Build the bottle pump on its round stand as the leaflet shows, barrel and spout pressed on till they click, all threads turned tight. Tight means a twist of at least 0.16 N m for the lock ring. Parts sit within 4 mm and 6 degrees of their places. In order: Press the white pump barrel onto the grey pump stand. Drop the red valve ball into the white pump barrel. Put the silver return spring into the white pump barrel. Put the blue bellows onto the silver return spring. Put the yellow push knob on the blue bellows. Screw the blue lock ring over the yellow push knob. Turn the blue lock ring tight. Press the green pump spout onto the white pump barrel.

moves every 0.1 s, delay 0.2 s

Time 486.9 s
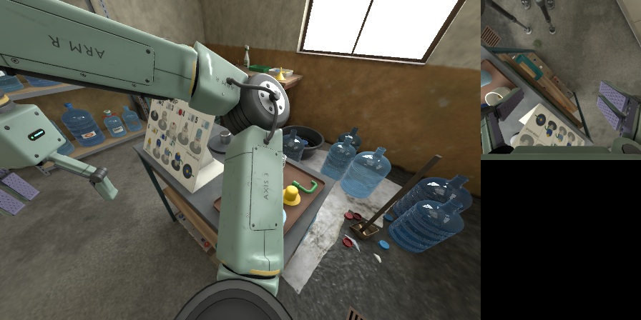C539 R433552292500600500400500490120e508528324

hold
R500498500
R500492500e500492500
R500484500e500483500
R500477500e500478500
R500473500e499476499
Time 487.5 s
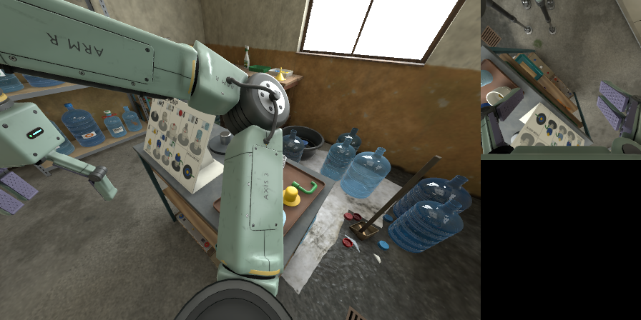C539 R433552292500600500400500490120e508529324

R500474500e499476499
R500476500e500477500
R500479500e500479500
R500481500e500480500
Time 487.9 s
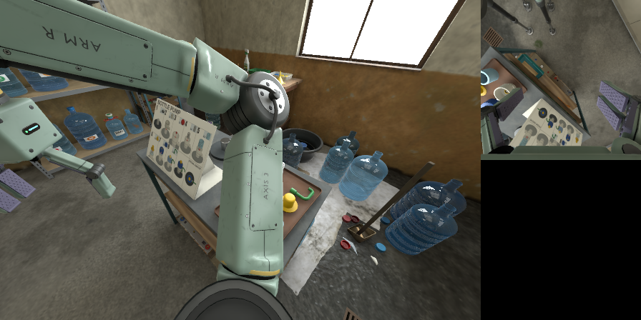C539 R433550292500600500400500490120e508528324

R500481500e500480500
R500481500e500480501
R500485500e501482502
Re501489501
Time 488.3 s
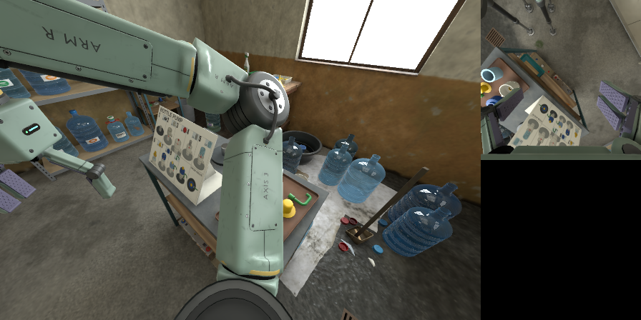C539 R433550292500600500400500490120e508528324

hold
hold
hold
hold
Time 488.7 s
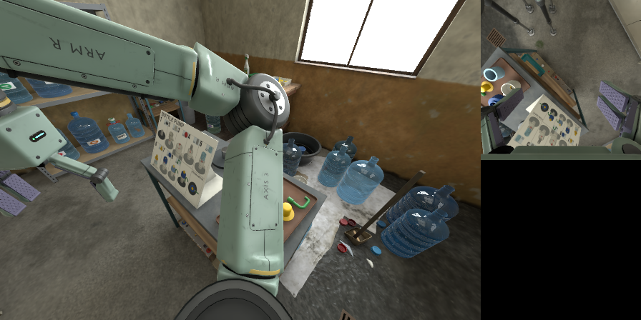C539 R433553292500600500400500490120e509528324

R500499500
B500501498
B500505495
B501509490
B502513485
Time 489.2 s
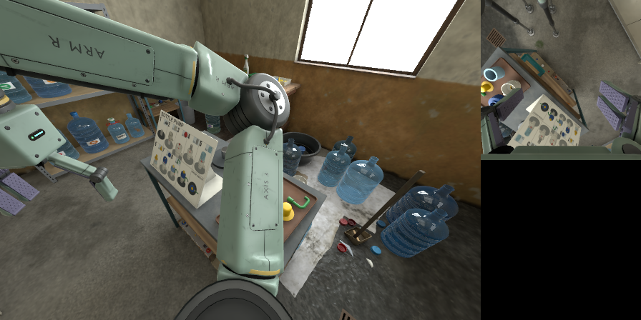C539 R433552292500600500400500490120e508528324

B502517481
B502520477
B503524473
B504527469
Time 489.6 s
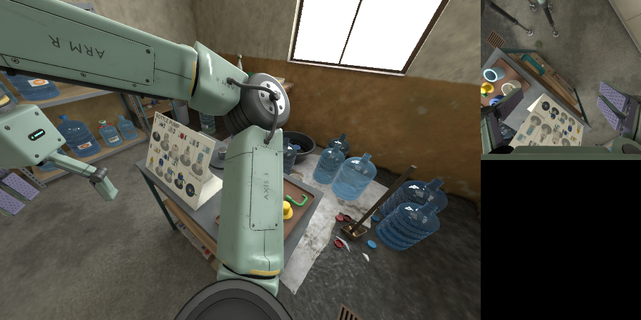C539 R433552292500600500400500490120e508528324

B504530465
B504532462
B504536458
B505538456
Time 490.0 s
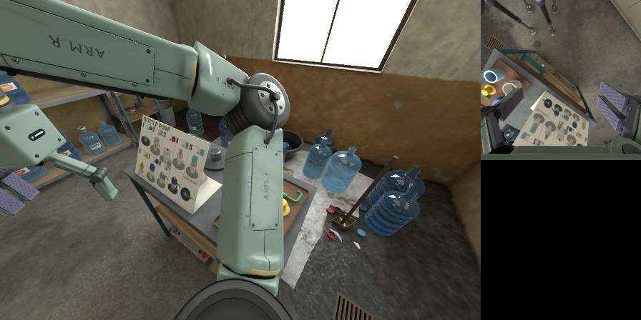C539 R433552292500600500400500490120e508528324

B506539455
B506541452
B506542451
B506543450
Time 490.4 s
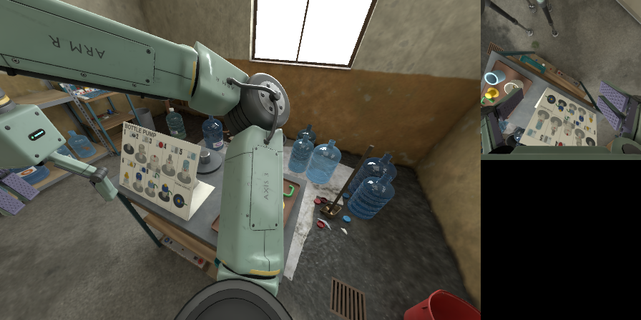C539 R433552292500600500400500490120e508528324

B506544449
B506545448
B507545447
B507544449
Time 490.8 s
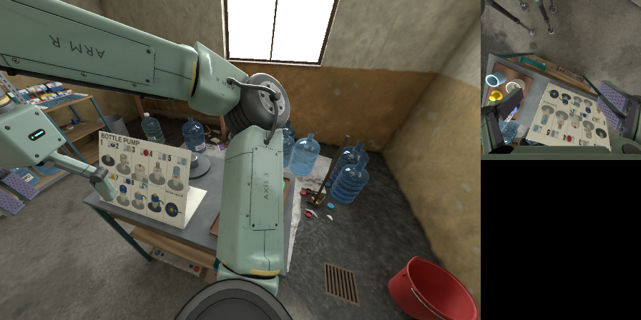C539 R433552292500600500400500490120e509528324

B506543450
B506542451
B506542452
B506540454
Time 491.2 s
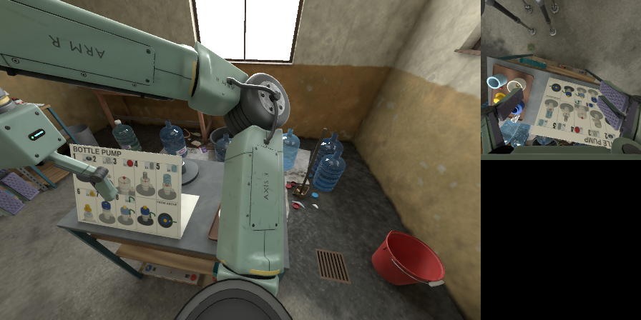C539 R433552292500600500400500490120e508528324

B505537457
B504534460
B504532463
B504529466
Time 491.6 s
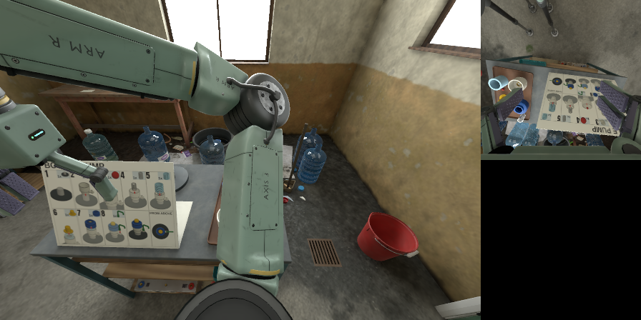C539 R433552292500600500400500490120e508528324

B503527469
B503523474
B502520477
B502516481
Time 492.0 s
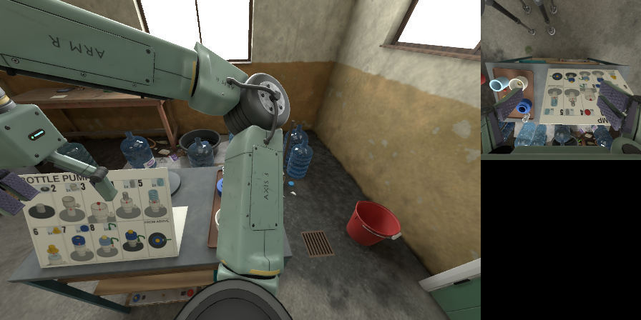C539 R433552292500600500400500490120e509528324

B501511486
B501508491
B500504496
hold
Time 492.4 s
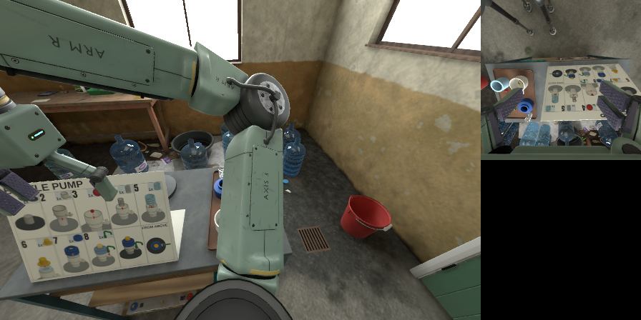C539 R433552292500600500400500490120e508528324

hold
hold
hold
R502502500500500500482
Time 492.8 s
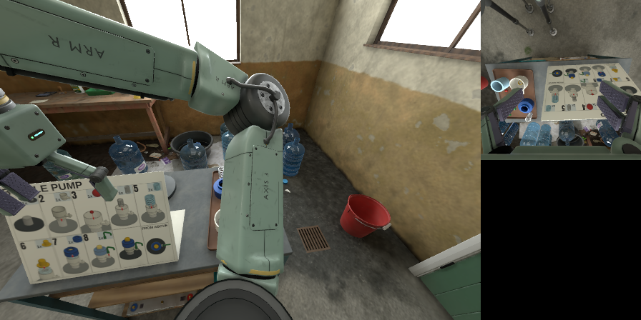C539 R433552292500600500400500490120e508528324

R517515500
R532528501
R540535504
R539536507
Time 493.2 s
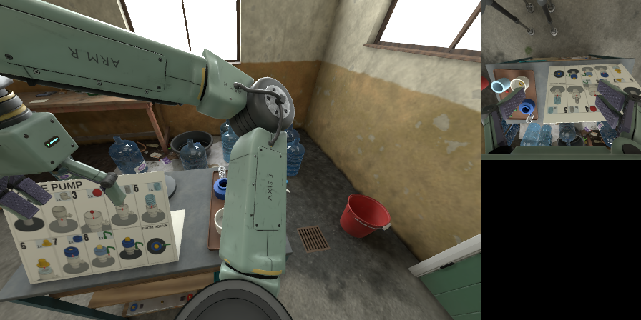C539 R437556292500600500400500490112e511530325

R537536510e546525497
R536536514e553519488
R534534518e553514481
R532535522e552513476
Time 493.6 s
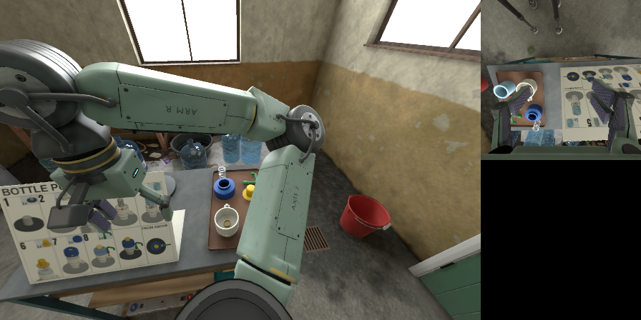C539 R454572296500600500400500490102e530542327

R530535525e547513474
R530535527e544510470
R529534527e537515474
R529533527e532516475
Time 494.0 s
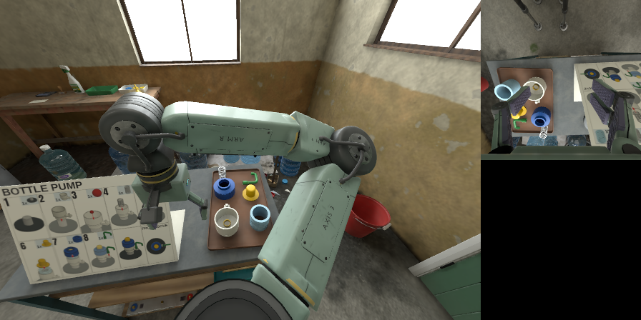C539 R467588306500600500400500490102e552549318

R529535527e530515474
R529534526e525518477
R527533525
R525533524
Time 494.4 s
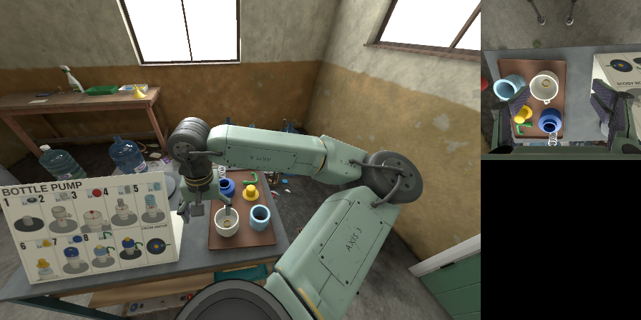C539 R479601316500600499400500490102e567555306

R518527518
R511520511
R504512505
R501507502
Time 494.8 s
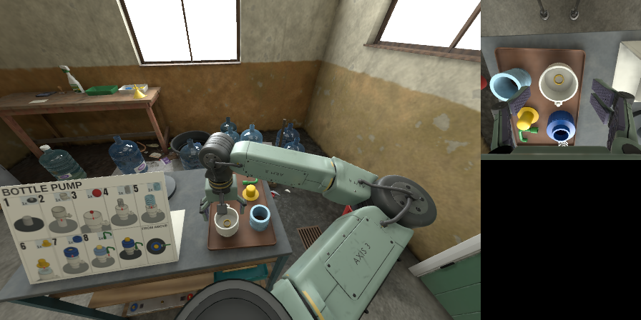C539 R489615326500600499400500490102e574566299

R500503500
hold
hold
hold
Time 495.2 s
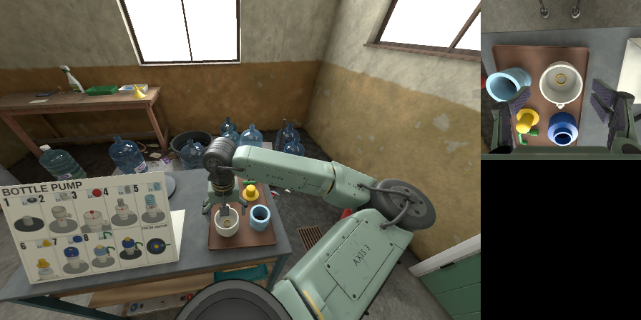C539 R490618326500600500400500490102e575568299

R499513500
R499525500
R500525500
R500517500
R500511500
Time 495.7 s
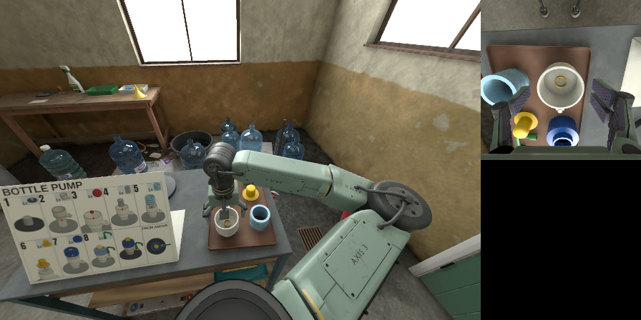C539 R490624326500600500400500490102e575570299

R500508500
hold
hold
hold
